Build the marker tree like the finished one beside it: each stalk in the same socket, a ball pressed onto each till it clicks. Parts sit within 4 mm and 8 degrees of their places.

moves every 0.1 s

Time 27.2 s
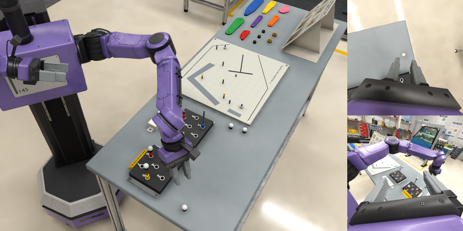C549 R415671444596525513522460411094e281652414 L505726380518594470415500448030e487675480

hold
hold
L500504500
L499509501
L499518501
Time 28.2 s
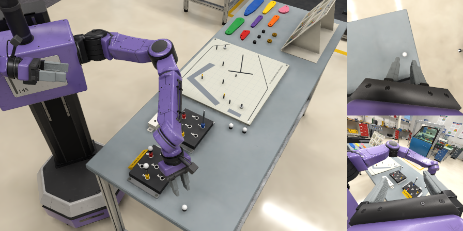C549 R415671444596525513522460411094e281652414 L504746380518594470415500448030e489682480

L501535496
L502527495
L503517496
L502510497
L501505499
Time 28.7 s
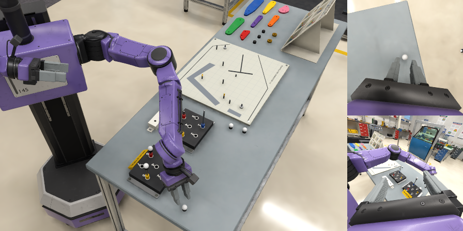C549 R415671444596525513522460411094e281652414 L505757379518594470415500448030e488687477

hold
hold
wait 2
L501503499
L502508497
L503514495
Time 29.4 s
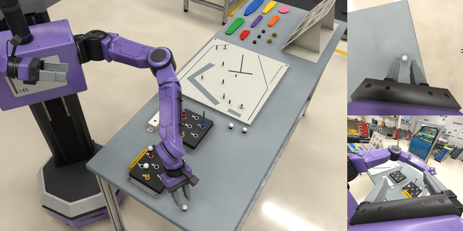C549 R415671444596525513522460411094e281652414 L506759378518594470415500448030e488688476

L504517495
L503518495
L503516495
L502512496
L502508497
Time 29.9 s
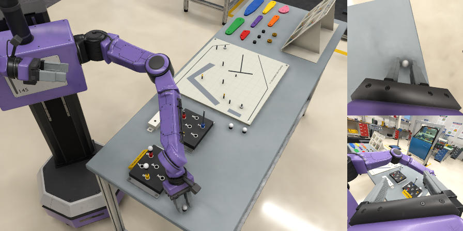C549 R415671444596525513522460411094e281652414 L507766376518594470415500448030e486692472

L501504498
hold
hold
hold
L500500500500500500470
hold
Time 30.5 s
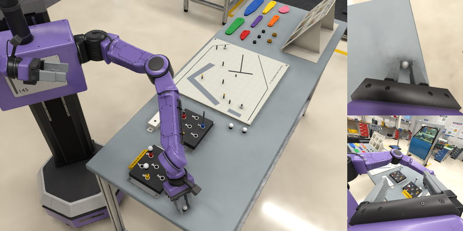C549 R415671444596525513522460411094e281652414 L508767375518594470415500448029e486692472

hold
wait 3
L499495501
L499488501
L500477504500499500500
L500467509
